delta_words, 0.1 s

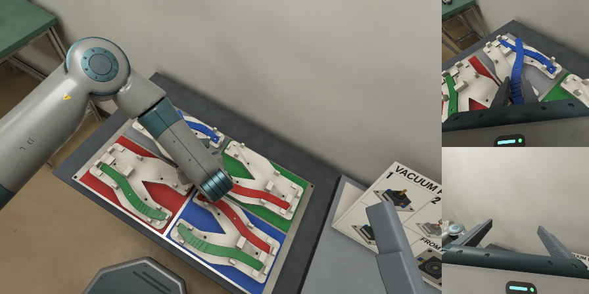R 249 235 50, 0 7 100, 97 24 -2, 128. L -17 748 363, -29 72 64, 91 1 41, 30. Base. Camera 803, 11 88 47, 99 -13 0

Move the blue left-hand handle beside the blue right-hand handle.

R near 1 tipaway 0 L left 23 down 5 away 14 ccw 22 close 10 B500500500
